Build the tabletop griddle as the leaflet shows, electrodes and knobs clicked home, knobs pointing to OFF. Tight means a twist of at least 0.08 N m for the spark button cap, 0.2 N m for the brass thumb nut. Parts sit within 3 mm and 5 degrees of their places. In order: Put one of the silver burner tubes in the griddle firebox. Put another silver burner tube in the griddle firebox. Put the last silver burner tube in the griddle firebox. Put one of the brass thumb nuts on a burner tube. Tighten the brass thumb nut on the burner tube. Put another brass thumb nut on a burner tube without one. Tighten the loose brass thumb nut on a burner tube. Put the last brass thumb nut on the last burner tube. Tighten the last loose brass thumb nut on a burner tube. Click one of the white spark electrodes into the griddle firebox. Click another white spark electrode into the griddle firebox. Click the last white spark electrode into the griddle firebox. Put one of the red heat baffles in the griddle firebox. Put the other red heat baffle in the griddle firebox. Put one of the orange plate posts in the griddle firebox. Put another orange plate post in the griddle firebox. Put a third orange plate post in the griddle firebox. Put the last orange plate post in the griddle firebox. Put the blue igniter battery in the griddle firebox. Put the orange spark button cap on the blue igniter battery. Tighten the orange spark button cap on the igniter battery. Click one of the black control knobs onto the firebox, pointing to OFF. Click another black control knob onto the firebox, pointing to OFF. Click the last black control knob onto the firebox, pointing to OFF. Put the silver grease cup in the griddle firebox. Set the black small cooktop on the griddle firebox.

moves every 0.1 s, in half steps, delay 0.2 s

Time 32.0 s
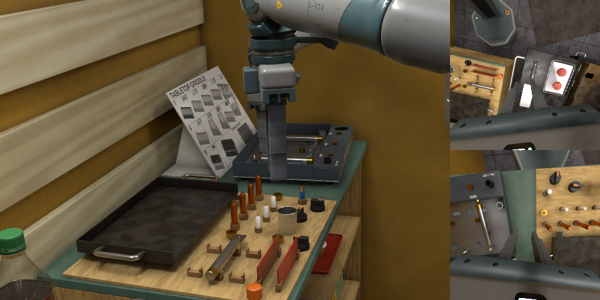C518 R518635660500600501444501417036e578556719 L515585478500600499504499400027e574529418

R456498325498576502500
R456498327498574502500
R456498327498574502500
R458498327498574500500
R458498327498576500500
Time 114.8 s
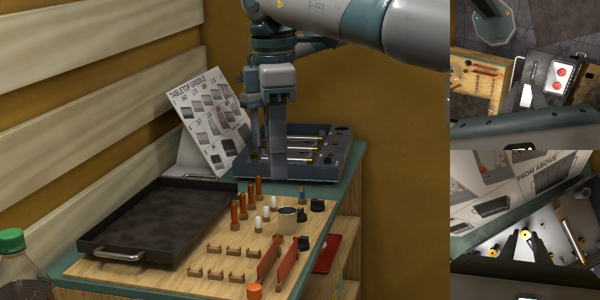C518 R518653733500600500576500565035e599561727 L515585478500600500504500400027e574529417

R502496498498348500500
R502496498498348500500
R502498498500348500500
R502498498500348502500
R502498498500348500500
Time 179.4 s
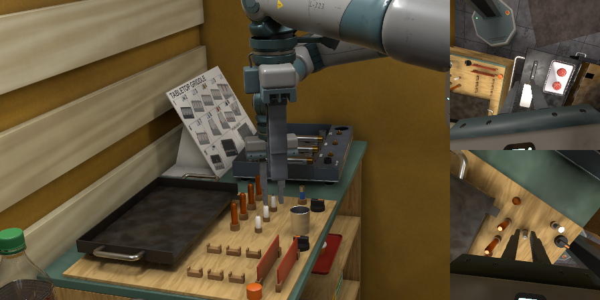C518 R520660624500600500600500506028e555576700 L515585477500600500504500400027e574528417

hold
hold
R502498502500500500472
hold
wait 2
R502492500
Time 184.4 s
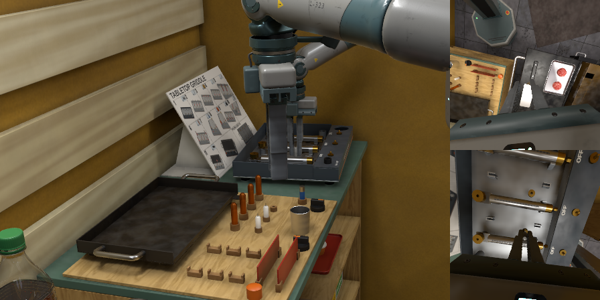C518 R542655705500600500597500474011e617556731 L515585478500600500504500400027e574528417

R502514498
R502514498
R502512498
R502518500
R502522500
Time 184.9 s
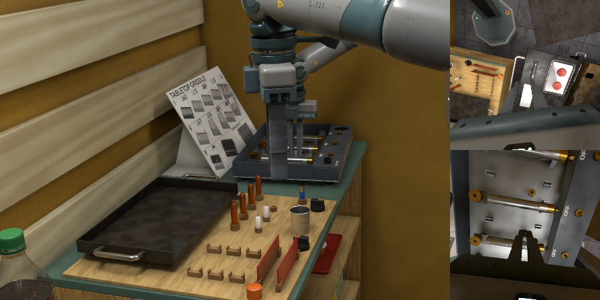C518 R542657705500600500597500474011e616556731 L515585478500600500504500400027e574528417

R502526500
R502500500
R502500500500500500500
hold
hold
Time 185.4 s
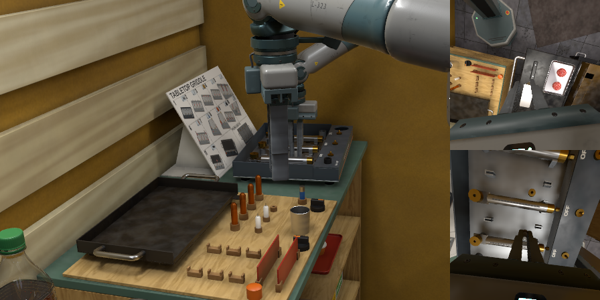C518 R542657705500600500597500474011e616557731 L515585477500600500504500400027e574529418

hold
hold
R502496498
R502492498
hold
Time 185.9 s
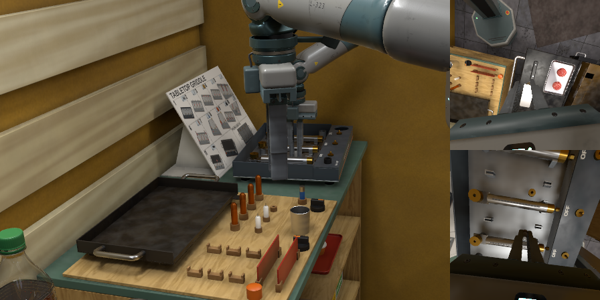C518 R542657705500600500597500474011e616556731 L515585478500600500504500400027e574528417

hold
hold
R502496498
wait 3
R502498498
hold
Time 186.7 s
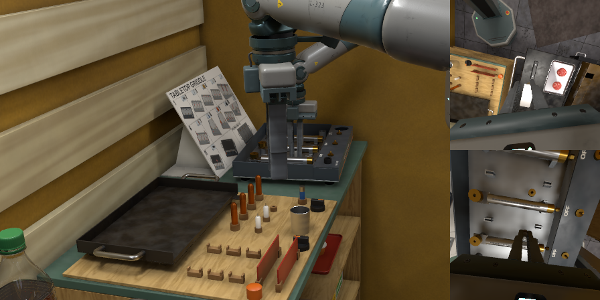C518 R542657705500600500597500474011e616556731 L515585478500600500504500400027e574528417

hold
hold
R502498498500500500517
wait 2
R502488500
R502472500
R502444496
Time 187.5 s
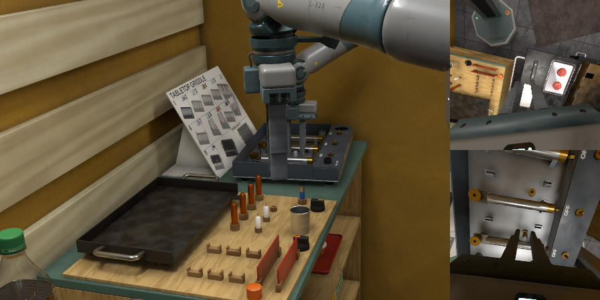C518 R542657705500600500597500474028e616556731 L515585478500600500504500400027e574528417

R501416488
R492400456
R479398415500496500500
R466416374500492500500
R457442347500486500500
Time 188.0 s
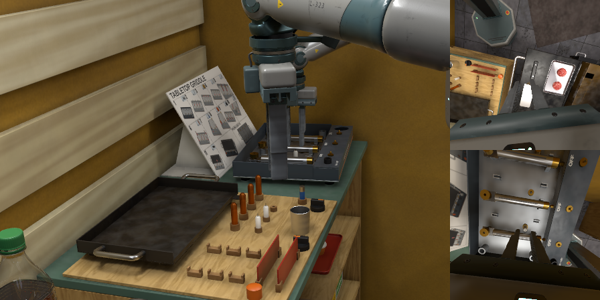C518 R541642700500600500597500474028e617554731 L515584478500600499504499400027e574528417

R454468333500482500500
R454484325500476500500e352538460
R454492323500474500500e341536447
R453496321500472500500e336534435
R453498321500472500500
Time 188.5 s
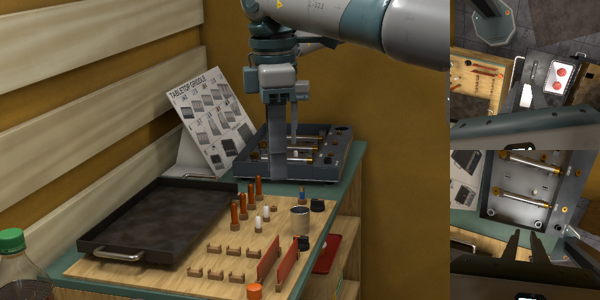C518 R531635668499600501599501487028e593561726 L515585478500600499504499400027e574528417

R453498321498472500500
R454500323498472500500
R454504325498470500500
R459514335500474500500e366532380
R462524353500482500500e386528385
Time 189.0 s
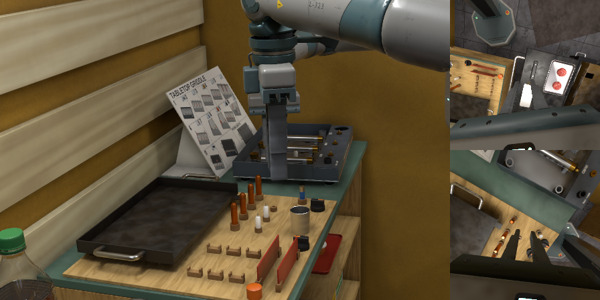C518 R521635633500600500600500506028e561568708 L515585478500600499504499400027e574528417

R470538382
R479548413498498502500
R488550447
R496542474498502502500
R499528490
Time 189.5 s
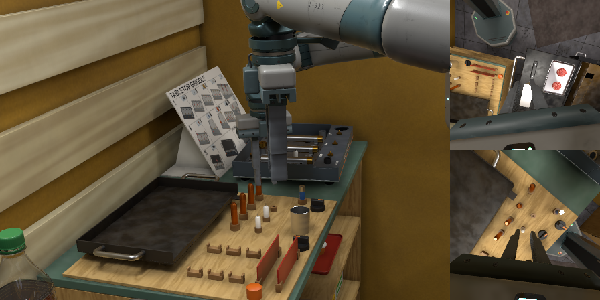C518 R515643610500600501599500514028e545574689 L515585477500600500504500400027e574528417

hold
hold
R502500500500500500500
hold
hold
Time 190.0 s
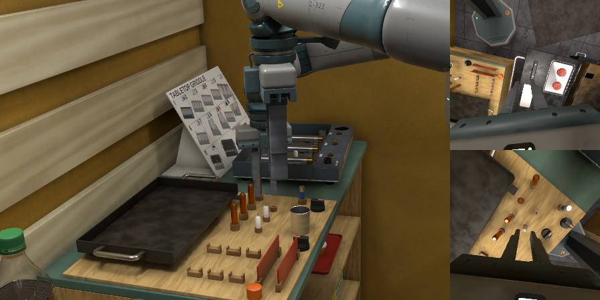C518 R514647609500600500599500513028e544577688 L515585477500600500504500400027e574528417

hold
hold
R502498504
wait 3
R502500502
R500508502
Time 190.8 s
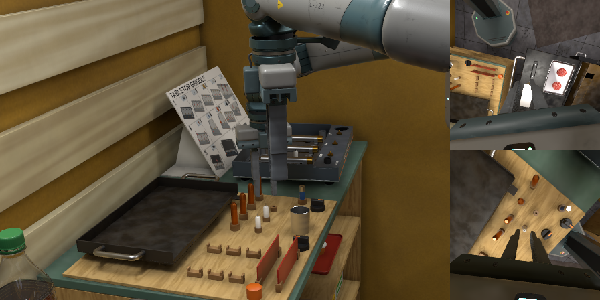C518 R514647609500600500599500513028e544577688 L515585477500600500504500400027e574528417

R500518502
R500536502
R502550502
R502556502
R502554500
R502540500
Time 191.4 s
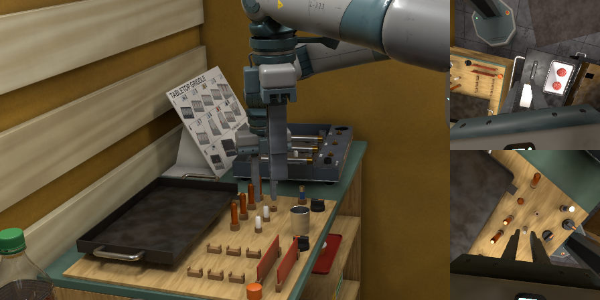C518 R514653609500600500599500513028e545580688 L515585477500600500504500400027e574528417

R502528500
hold
R502506502
R502502502
hold
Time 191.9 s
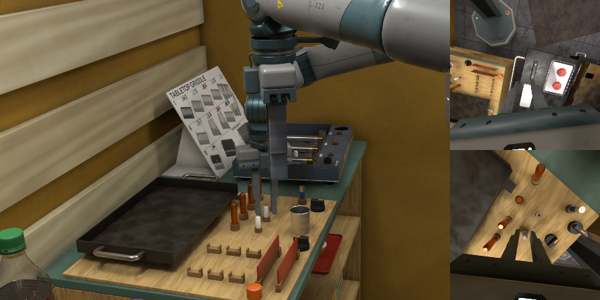C518 R514659609500600500599500513028e546584687 L515585477500600500504500400027e574528417

hold
hold
R502498502500500500472
hold
hold
hold
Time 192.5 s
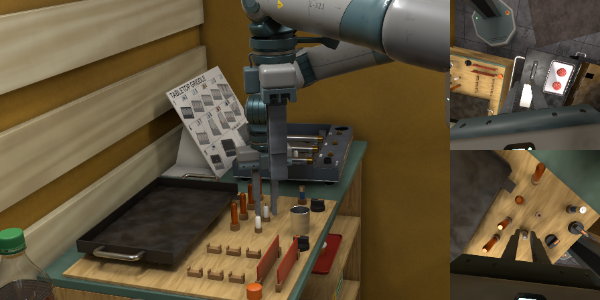C518 R514660609500600500599500513012e546584687 L515585477500600500504500400027e574528417

R502492500
R502478500
R502452500e492472503
R502420502e488456503
R505392518e498440522
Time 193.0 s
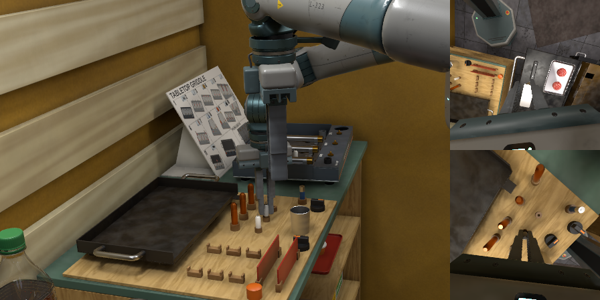C518 R514657609500600500599500513012e546582688 L515585477500600500504500400027e574528417

R516374545e516430545
R527380584500502500500
R538404623500504498500
R544436649500508498500
R547466665500512498500
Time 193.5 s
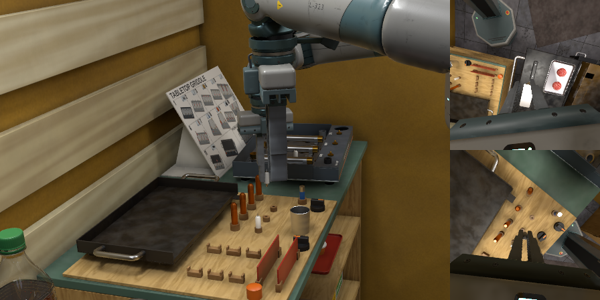C518 R517636619499600500599501512012e551570698 L515585477500600500504500400027e574528417

R550484671500516500500
R552494672502520500500
R552496672502520500500e652462588
R552498670502522498500
R552498670500522500500
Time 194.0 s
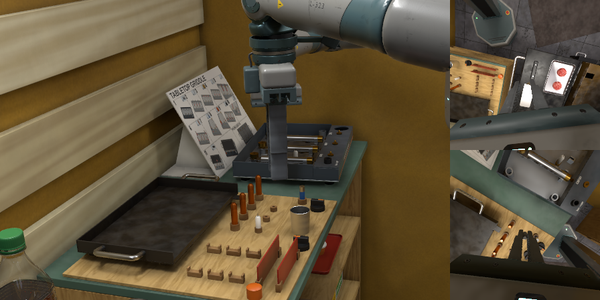C518 R527631653499600500600501502012e580563720 L515585478500600500504500400027e574528417

R552498670500522500500
R552498672502522500500
R550498673502522500500
R552498670502520500500
R550500671502520500500
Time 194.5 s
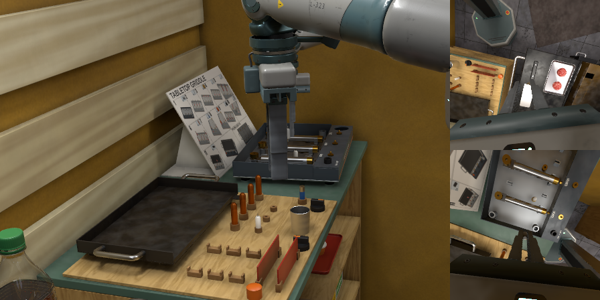C518 R536632687500600500599500487012e610556730 L515584478500600500504500400027e574529417

R552508668502518500500
R550522667502516500500
R546544651502512500500
R538568625502508502500
R527582588
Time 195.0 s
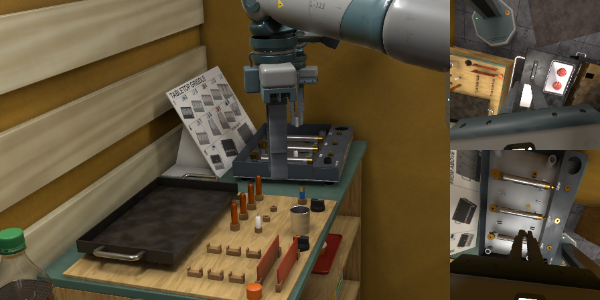C518 R545634717500600499597499476012e626551731 L515585478500600500504500400027e574529418

R516586553502502502500
R510574525
R505556508
R504534502
hold
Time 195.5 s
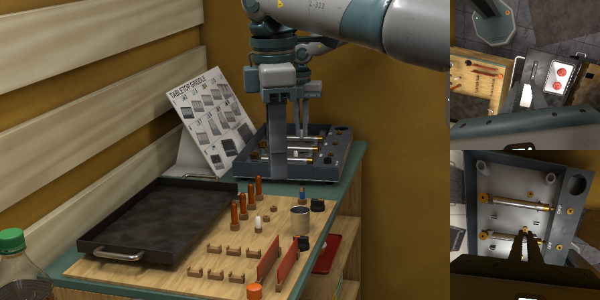C518 R549649732500600500596500473012e629551731 L515585478500600500504500400027e574529418

hold
hold
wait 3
R500496496
R500496494
hold
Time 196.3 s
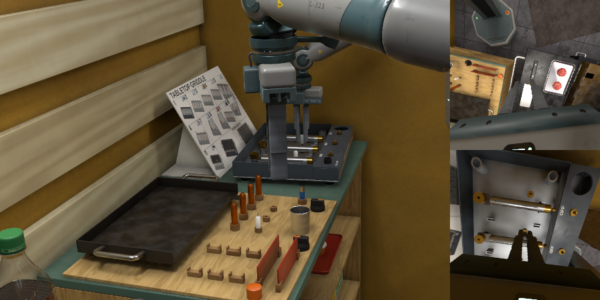C518 R550653732500600500596500473012e628551731 L515585478500600499504499400027e574529418

hold
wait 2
R502500498
R502504498
R504508498
R504512500
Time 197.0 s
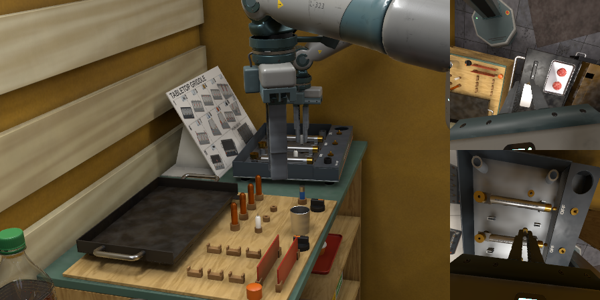C518 R549653732500600500596500473012e628551731 L515585478500600499504499400027e574529418

R502512500
R502512500
R502512498
R502512498
R504512498
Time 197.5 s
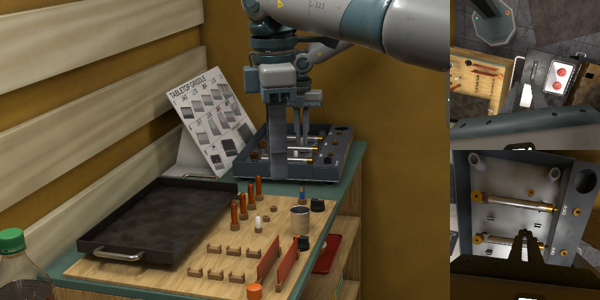C518 R549656732500600500596500473012e627552731 L515585478500600499504499400027e574529418

R502512498
R502514498
R502518500
R502522500
R502526498
